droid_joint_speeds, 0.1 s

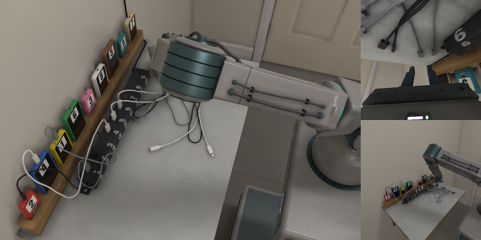R joints -23 65 -54 109 -46 -12 -71, 602 -275 56, 38 -60 -71, 84 53 0, 32. Torso joints 523. Base. Camera 281 528 891, 18 -55 -81, -95 -31 -1

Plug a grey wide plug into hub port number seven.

[-0.08, 0.34, -0.13, 0.01, 0.23, -0.34, -0.05, 0.74, 0.000, 0.000, 0.000, 0.00]
